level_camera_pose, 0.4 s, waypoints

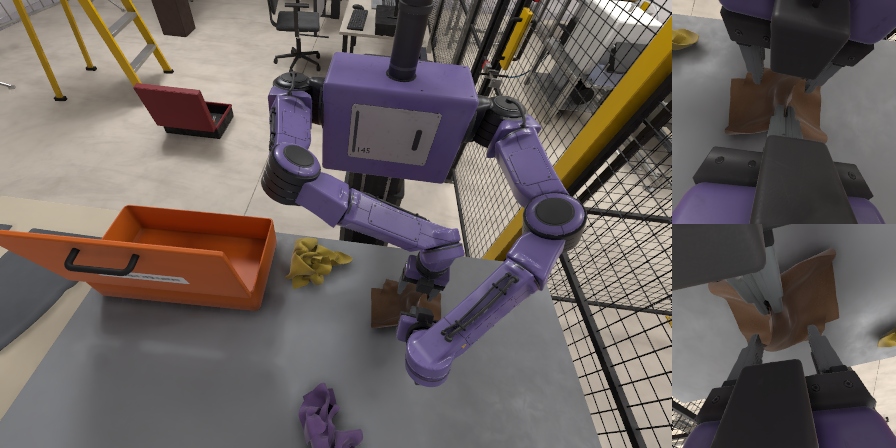R 238 721 359, -1 100 0, -97 -1 25, 66. L 228 721 298, 18 71 69, 97 0 -25, 3. Base. Camera 1657, 4 78 62, 100 -4 0
R560680340499600500403499525066 L557680325518571569597500475003 B500500500

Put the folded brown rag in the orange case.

R561682340499600501403499525083 L557680325518571569597500475000
